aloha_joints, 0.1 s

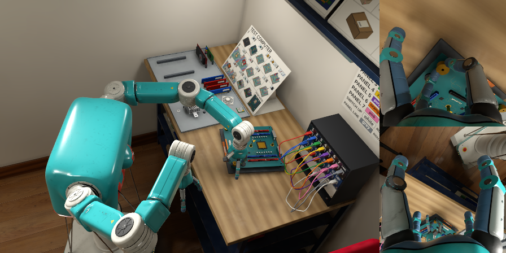R joints 123 66 -82 114 -55 92 150, 368 -177 241, 0 -1 -100, -24 97 0, 126, tips 0 -73 123, 72 0 123, 0 72 123, -72 0 123. L joints 100 28 -87 53 -76 84 -132, 599 111 49, -1 0 -100, -100 -8 1, 15, tips 0 14 122, 75 0 121, 0 -14 123, -76 0 122. Torso joints 317. Base. Camera 381 -867 1326, 0 68 -73, 100 5 5
[1.738, 0.489, -1.519, 0.923, -1.329, 1.473, -2.299, 0.12, 0.000, 0.014, 0.122, 0.075, 0.000, 0.121, 0.000, -0.014, 0.123, -0.076, 0.000, 0.122, 2.147, 1.158, -1.429, 1.985, -0.959, 1.609, 2.610, 1.00, 0.000, -0.073, 0.123, 0.072, 0.000, 0.123, 0.000, 0.072, 0.123, -0.072, 0.000, 0.123, 0.317, 0.000, 0.000, 0.000]

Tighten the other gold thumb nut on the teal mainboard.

[1.723, 0.494, -1.489, 0.932, -1.355, 1.486, -2.759, 0.01, 0.000, 0.014, 0.122, 0.076, 0.000, 0.121, 0.000, -0.013, 0.123, -0.075, 0.000, 0.122, 2.147, 1.158, -1.429, 1.985, -0.959, 1.609, 2.610, 1.00, 0.000, -0.073, 0.123, 0.072, 0.000, 0.123, 0.000, 0.072, 0.123, -0.072, 0.000, 0.123, 0.317, 0.000, 0.000, 0.000]
